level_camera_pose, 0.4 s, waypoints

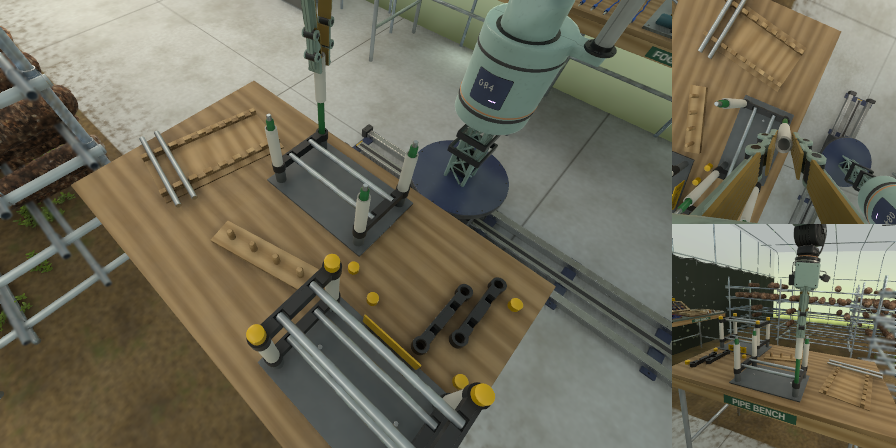R -36 471 755, 0 100 -1, 48 1 88, 27. Camera 777, 1 85 53, 100 -1 0
R491618439500600499548501588027

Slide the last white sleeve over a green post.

R491637439500600498548502588000
